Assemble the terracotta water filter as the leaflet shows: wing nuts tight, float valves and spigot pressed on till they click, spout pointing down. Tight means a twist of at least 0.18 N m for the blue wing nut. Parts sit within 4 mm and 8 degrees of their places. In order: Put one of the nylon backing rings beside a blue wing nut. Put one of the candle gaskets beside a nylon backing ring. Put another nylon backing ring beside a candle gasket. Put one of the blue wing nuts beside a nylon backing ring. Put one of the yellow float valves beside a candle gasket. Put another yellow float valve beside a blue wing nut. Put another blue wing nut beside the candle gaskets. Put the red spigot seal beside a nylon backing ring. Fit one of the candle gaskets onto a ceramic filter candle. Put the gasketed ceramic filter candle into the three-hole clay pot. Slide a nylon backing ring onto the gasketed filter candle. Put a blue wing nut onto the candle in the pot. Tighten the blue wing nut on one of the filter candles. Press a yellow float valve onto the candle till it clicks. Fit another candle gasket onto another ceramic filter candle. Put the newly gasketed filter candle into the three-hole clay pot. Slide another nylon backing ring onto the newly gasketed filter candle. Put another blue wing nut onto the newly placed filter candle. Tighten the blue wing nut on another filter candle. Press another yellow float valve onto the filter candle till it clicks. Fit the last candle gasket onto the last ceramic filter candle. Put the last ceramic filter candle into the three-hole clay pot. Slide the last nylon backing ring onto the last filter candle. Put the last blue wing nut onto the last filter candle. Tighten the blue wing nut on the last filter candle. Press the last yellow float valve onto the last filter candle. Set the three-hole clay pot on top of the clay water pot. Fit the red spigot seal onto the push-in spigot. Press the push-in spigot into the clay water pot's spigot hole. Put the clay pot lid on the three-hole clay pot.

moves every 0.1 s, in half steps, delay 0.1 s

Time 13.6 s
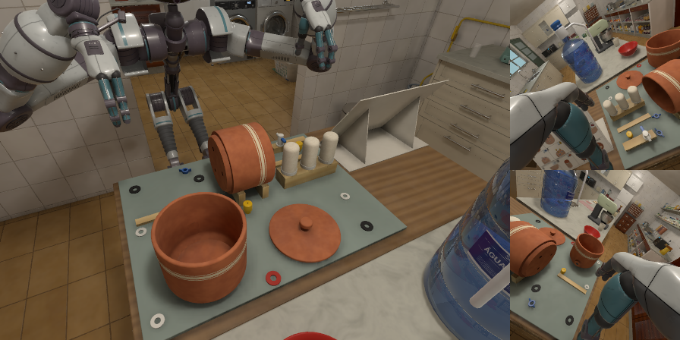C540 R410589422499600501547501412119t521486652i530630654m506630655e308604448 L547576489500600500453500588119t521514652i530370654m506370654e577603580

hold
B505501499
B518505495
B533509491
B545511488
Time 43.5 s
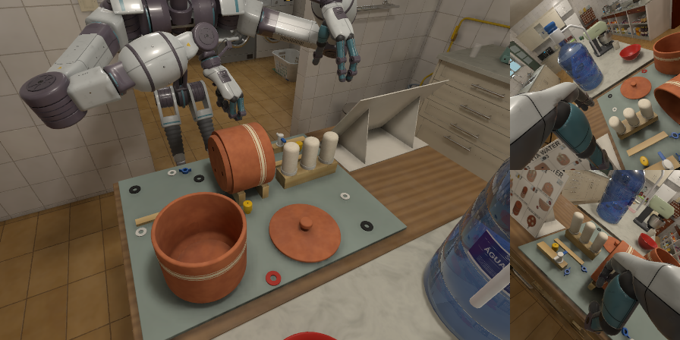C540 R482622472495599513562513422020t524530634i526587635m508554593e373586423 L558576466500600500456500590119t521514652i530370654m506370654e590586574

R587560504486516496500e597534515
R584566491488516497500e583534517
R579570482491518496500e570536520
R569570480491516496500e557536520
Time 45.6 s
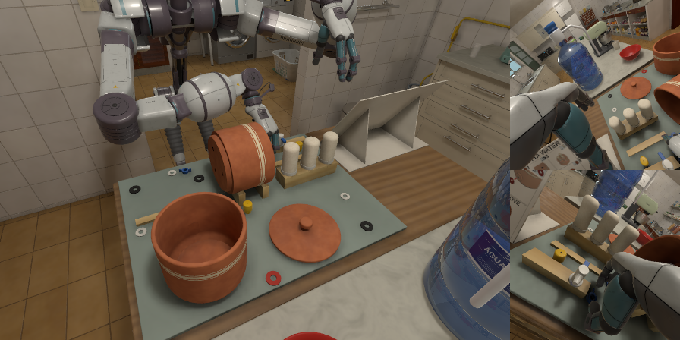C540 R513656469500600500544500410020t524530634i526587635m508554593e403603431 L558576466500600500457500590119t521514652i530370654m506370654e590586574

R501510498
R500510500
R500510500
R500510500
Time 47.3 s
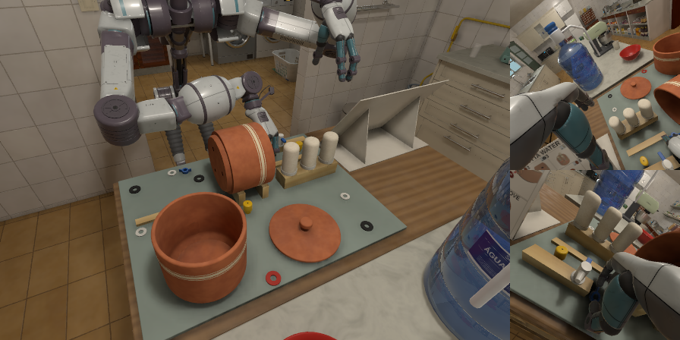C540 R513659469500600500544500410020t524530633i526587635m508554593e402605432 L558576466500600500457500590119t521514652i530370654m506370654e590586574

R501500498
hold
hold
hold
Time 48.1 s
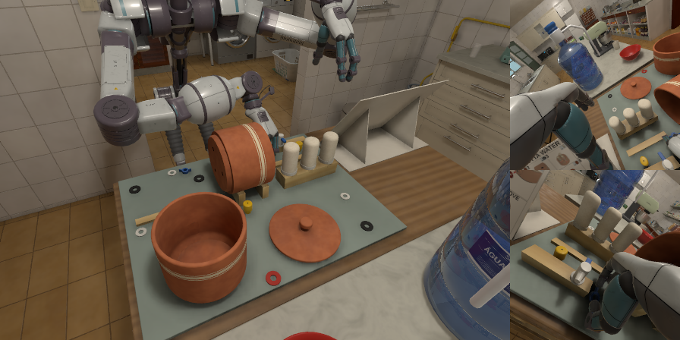C540 R513658469500600500544500410015t524533633i526583635m508554593e402605432 L558576466500600500457500590119t521514652i530370654m506370654e590586574

Ri501495500
Rt500501500i500500499
Rt500502500i500501500
R500502500t500503500
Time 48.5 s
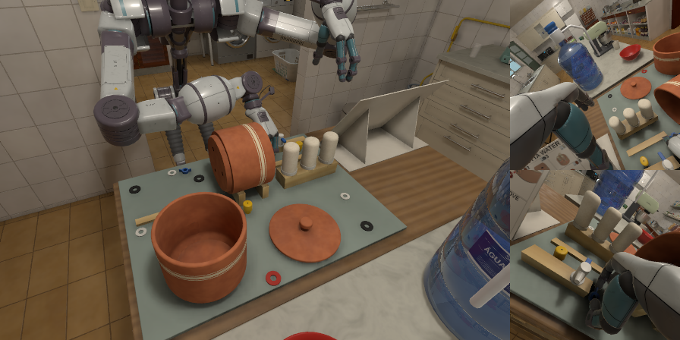C540 R513658469500600500544500410012t524535633i526581635m508554593e402605432 L558576466500600500457500590119t521514652i530370654m506370654e590586574

Rt500504500
hold
hold
Rt500500499i500497499
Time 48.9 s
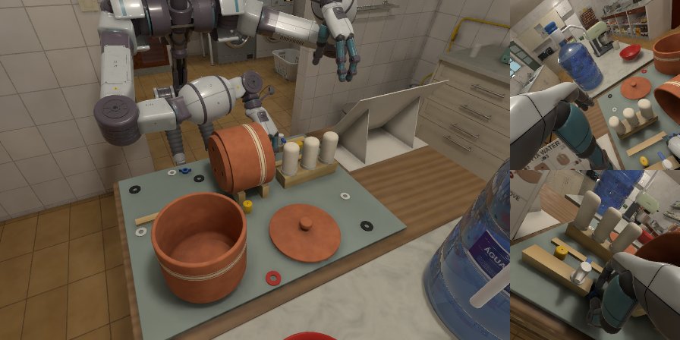C540 R513658469500600500544500410010t524538633i526582636m508554593e402605432 L558576466500600500457500590119t521514652i530370654m506370654e590586574

Rt501502499i501495498m500500497
Rt500504498i501493497m500499496
R500502500t501505498i501494497
Ri501495499m500500496
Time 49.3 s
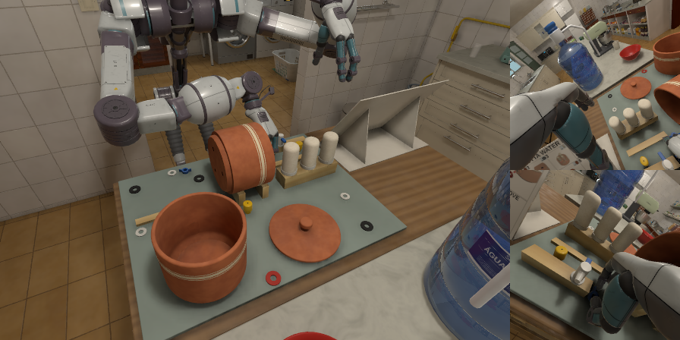C540 R513658469500600500544500410004t524540632i527576633m508553590e402605432 L558576466500600500457500590119t521514652i530370654m506370654e590586574

Rt500503500m500500496
Rt500503500i500497500m500500496
Rt499496502i499503502m500500503
R500496500t499499502m500501507
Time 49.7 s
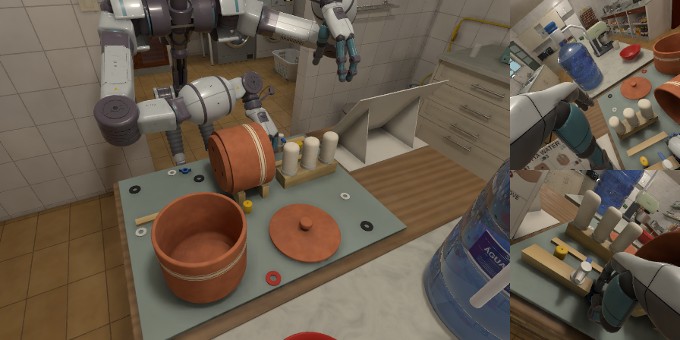C540 R513659469500600500544500410000t525544631i527573633m508553585e402605432 L558576466500600500457500590119t521514652i530370654m506370654e590586574

R500488500t499502502
R500472500t500504501i500501501m500501504
R497452501t500505501
R497458501t500504500
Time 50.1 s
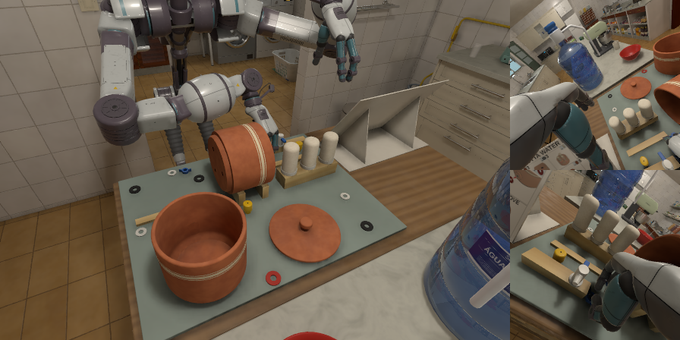C540 R513655469500600500544500410000t524545633i527576635m509554592e403605432 L558576466500600500457500590119t521514652i530370654m506370654e590586574

R499480502t500504500
R500498500t500503500
Rt500503500
R500498500t500498500
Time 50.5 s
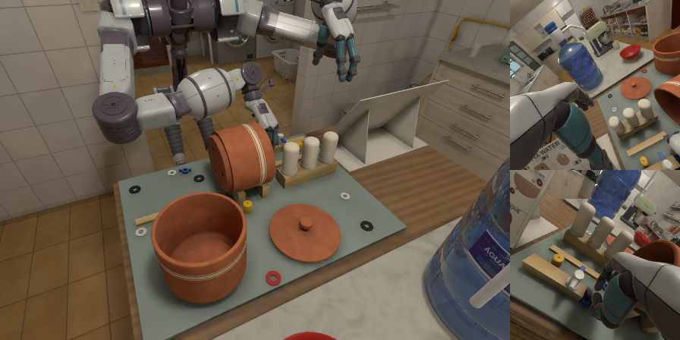C540 R512650469500600500544500410000t524549633i527576635m509554593e403603431 L558576466500600500457500590119t521514652i530370654m506370654e590586574

R499482502t500493500i499503500
R499464502t500484501i499509500
R500456500t500480501i498513500
R502462501t500484499i498511500
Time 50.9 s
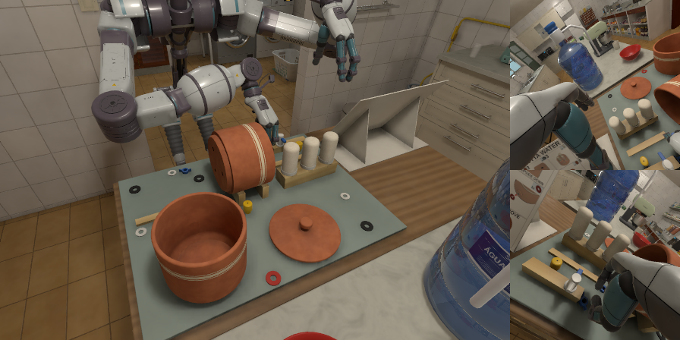C540 R512646469500600500544500410007t524540634i526581635m509554593e403601431 L558576466500600500457500590119t521514652i530370654m506370654e590586574

R500476500t500489500i499507500
Rt500495499e502488496
hold
hold
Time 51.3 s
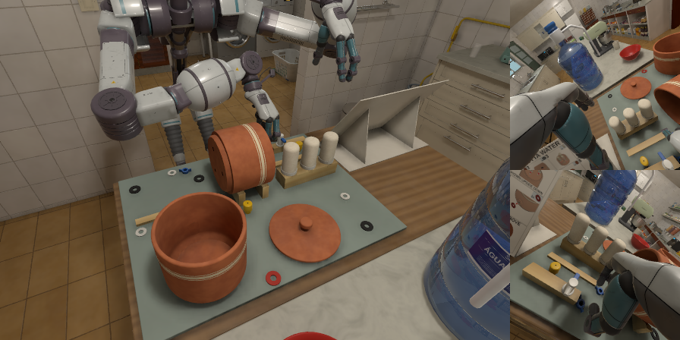C540 R512642469500600500544500410026t524526633i525591635m509554593e404599430 L558576466500600500457500590119t521514652i530370654m506370654e590586574

hold
R500500500 Li499500500m500506500
Li496500500m500535495
Li494500499m501565470
Li493500499m502564449
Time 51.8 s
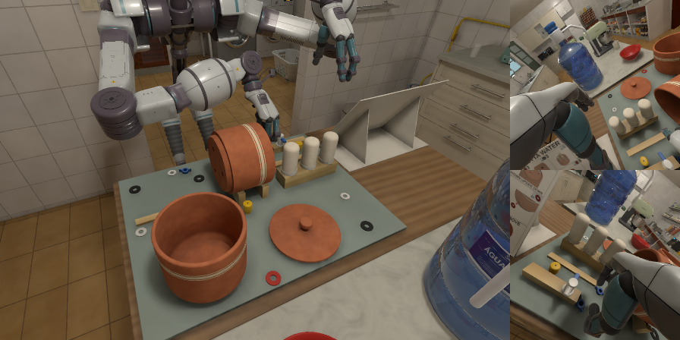C540 R512642469500600500544500410026t524526633i525591635m509554593e404598430 L558576466500600500457500590118t521514652i529370654m506380654e590586574

Lm503539446
Lm502514466
hold
Lm500501496
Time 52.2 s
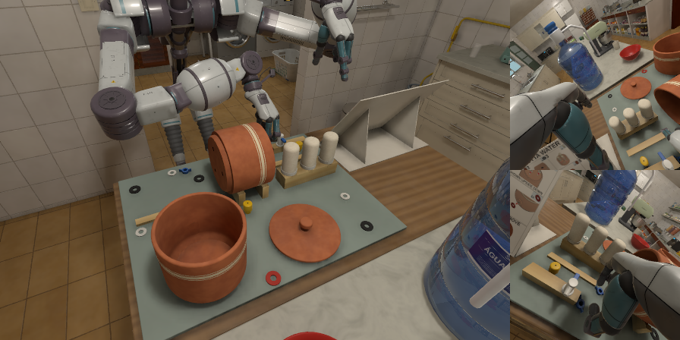C540 R512642469500600500544500410026t524526633i525591635m509554593e404598430 L558576466500600500456500590086t521514652i522370653m508444597e590586574

Rt500499500 Lt500499500i500505502
R491486500t500498500i500501499 L501508489501494498500t500496501i500511502
R479468503500498500500 L502520477504486497500t500493501i500514502e498496477
R463444503i500501500e480440477 L504536460504478495500t500491501i500514500e498486466
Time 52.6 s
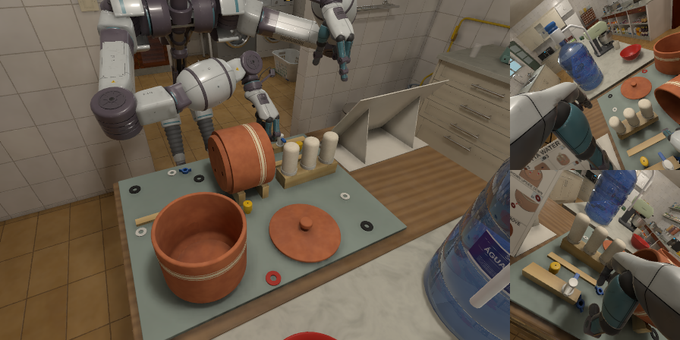C540 R512641469500600500544500410027t524525633i525591635m509554593e404598430 L559577466500600500455500589082t521512652i522375654m508446593e590587574

R453426502499496502500e475384464 L505544447506470492500t500489501i500511500e496482452
R444416498e467346462 L504552440507466490500t500489500i500510500e494478442
R439414498500496504500e456362472 L506552436507464490500t500489500i500510495e494468437
R434416491e441376481 L508556437507462490500t500489500i501511489e492464437
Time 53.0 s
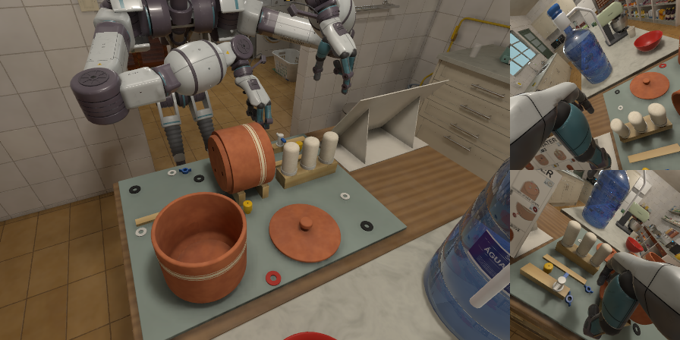C540 R503627470500600499546499411029t524524633i525592635m509554593e399579424 L560585456504600505439498579061t522500653i522392655m508445593e589583564

R430420484503498504500e428396488 L508556437507462490500t500491498i502510484e490462433
R428424475503498504500e415422493 L508556437507464490500t500490492i502509485e484462431
R425432471505498504500e406450497 L508556437507464490500t502489486i502508491e482462427
R424436464505500504500e400462501 L508558437507464490500t502489482i501504496e476462424
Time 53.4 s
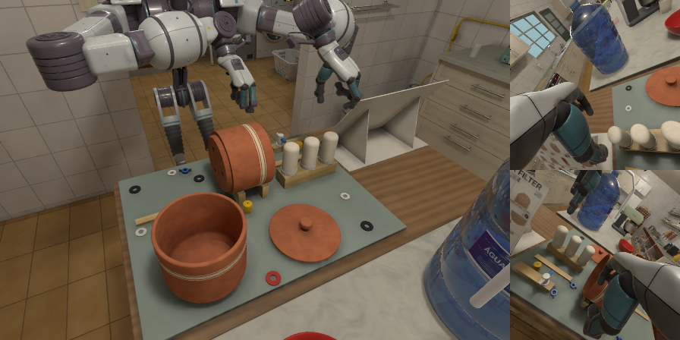C540 R489611467498600499548500412029t524524633i525592635m509554593e385558421 L562597444507599512420498560041t522487651i524406639m508445593e587576551

R422440459505502504500e395468506 L509560440507464490500t502491486i501503499e473462423
R421442456e390472512 L510562441507464490500t500496493i500501500e469462421
R420446453505500504500e388478516 L511566443506462492500t500497498i500501500e464466421
R420450453e388482522 L512568446508462493500e460470421
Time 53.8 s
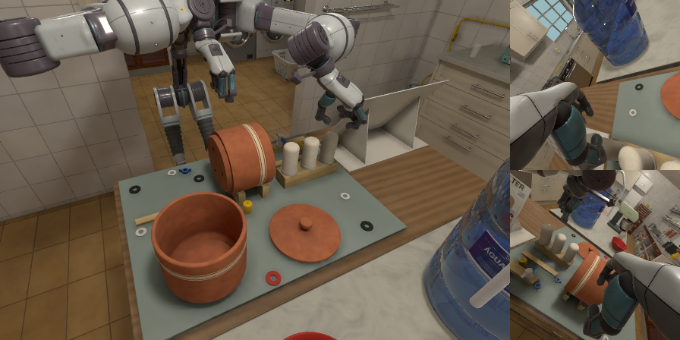C540 R473599459496600502547503412029t524524633i525592635m509554593e363551422 L564609432509598520407501538026t524475633i525411635m508445593e581568535

R419450451504502502500e390486527 L513570449507464494500t500498500e454474420
R419454452e389490534 L519576451507464494500t500499500e450476423
R416456453502502501500e391492539 L523582456506464496500t500498499i500503499m500500499e447476424
R416458453e393496542 L530584461506464501500t500499500i500501500m500501500e446486428
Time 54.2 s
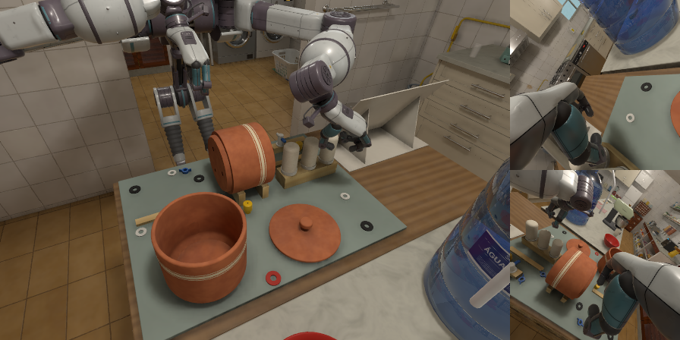C540 R457588449495600504547506412029t524524633i525592635m509554593e340548427 L567624422506596528401503512024t524473633i525412635m508445593e572563519

R414460453500502500500e395500548 L535588464505464503500i500499500m500501500e445518434
R415460455e399502554 L533580472503470504500i500499500m500500501e453538449
R414462457498504499500e400504557 L526574482503480504500i500499500
R412460456 L518556491501490503500m500499500
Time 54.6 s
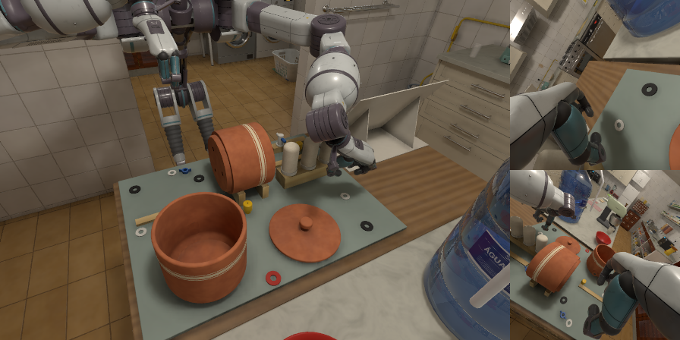C540 R439580440495600504546506412029t524524633i525592635m509554593e318548437 L573642415497594533401501487023t524472633i525412635m508446593e561565505

R411462460496502498500 L506546496500496500500
R411462460497502496500 L500530500
R409464459497502496500 L498512499498500499500
R411466458497504496500
